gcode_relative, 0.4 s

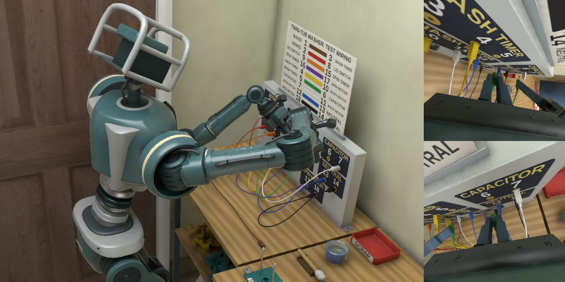R 597 -157 223, 50 10 -86, -11 -98 -18, 11. L 608 -29 222, 44 -60 -66, -8 -76 64, 11. Base. Camera -505 -1315 1149, 45 74 -49, 87 -49 5

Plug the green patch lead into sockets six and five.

T1 G91 G1 X6.9 Y-0.8 Z-1.6 A0.1 B0.0 C0.2 S0.0
T2 G91 G1 X7.7 Y-1.4 Z-1.1 A0.0 B0.0 C0.0 S0.0
